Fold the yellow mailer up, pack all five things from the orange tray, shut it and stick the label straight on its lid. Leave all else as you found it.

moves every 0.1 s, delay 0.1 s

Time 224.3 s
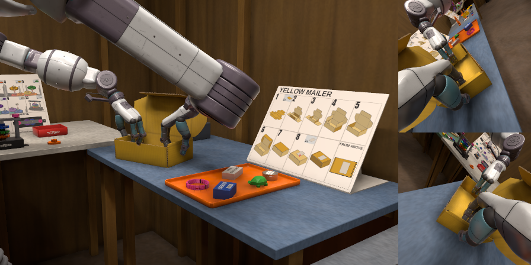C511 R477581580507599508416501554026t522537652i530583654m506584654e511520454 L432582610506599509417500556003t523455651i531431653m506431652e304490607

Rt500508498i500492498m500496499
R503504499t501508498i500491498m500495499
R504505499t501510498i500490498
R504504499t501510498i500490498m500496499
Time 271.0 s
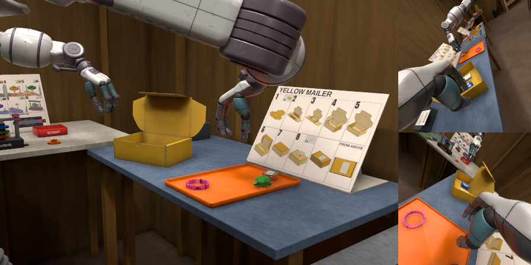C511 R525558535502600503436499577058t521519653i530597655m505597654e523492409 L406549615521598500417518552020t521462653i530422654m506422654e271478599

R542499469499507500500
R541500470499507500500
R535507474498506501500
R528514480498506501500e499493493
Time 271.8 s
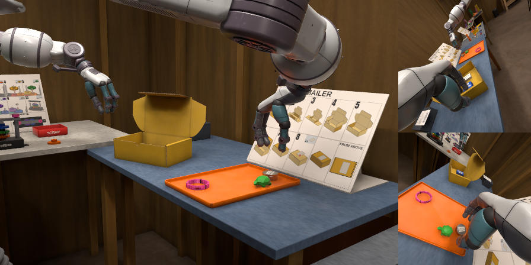C511 R548561518500600499448501585058t521519653i530597655m505597654e522483398 L407549615521598500417518552020t521462653i530422654m506422654e271478599

hold
Rt500497501i499505501m500495498
Rt501487501i497515501m501475485
Rt501477500i494525499m502460461
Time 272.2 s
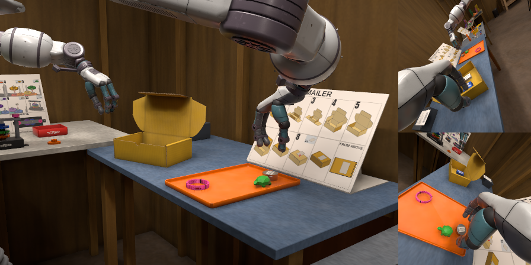C511 R548561518501600499448501585060t521517654i529600655m506594653e522484398 L406549615521598500417518552020t521462653i530422654m506422654e271478599

Rt501475499i493525498m502466450
Rt500479497m502482460
Ri497508498m501498479
Rm501499490
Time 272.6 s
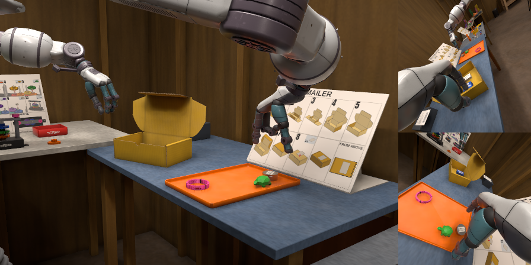C511 R548561518501600499448501585083t522488652i522628653m508555599e522484398 L406549615521598500417518552020t521462653i530422654m506422654e271478599

Rm500500494
Rm500499496
R499504500500499500500t500509502i500490502
R497511499501497501500t500512502i500487502
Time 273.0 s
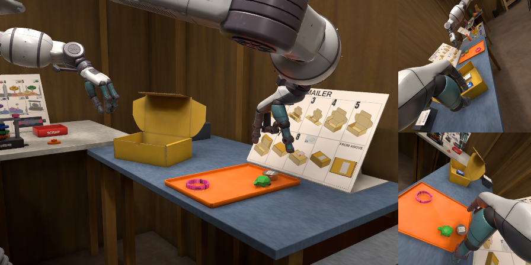C511 R548562518501600499447501585083t521488652i521627653m508555593e522484398 L406549615521598500417518552020t521462653i530422654m506422654e271478599

R496518498501495501500t500514501i500485501
R496520498501495501500t500512500i500488500
R495520499501495501500t500510500i500490500
R495520499501494501500t500510500i500490497
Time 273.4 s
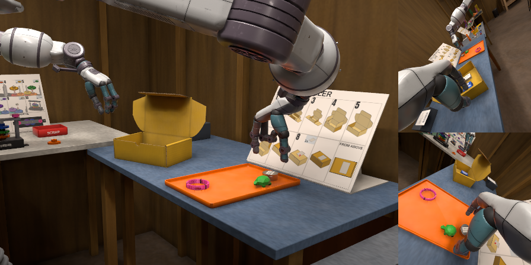C511 R546570518499600501441498581058t521504653i521610654m508555593e521489400 L407549615521598500417518552020t521462653i530422654m506422654e271478599

R495520498501494500500t500509498i501489492
R495520498501495500500t501510491i502489486
R495520498501495501500t502511485i503491484
R496520498501494501500t502510482i501497492
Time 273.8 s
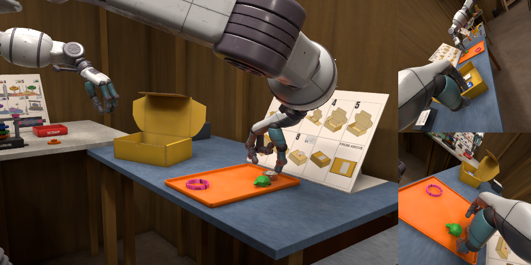C511 R544578517498600503434496575036t523518646i524594641m508555593e520494402 L406549615521598500417518552020t521462653i530422654m506422654e271478599

R496517499501495501500t501505489i501498494
Rt500504494i500498498
Rt500501498i500499498
R500499500t501500499
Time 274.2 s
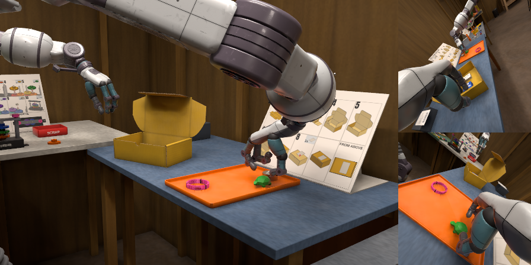C511 R543583517497600504431495572029t524524634i524592635m508555593e519497403 L407549615521598500417518552020t521462653i530422654m506422654e271478599

hold
Rt500499500
hold
hold
R501511499
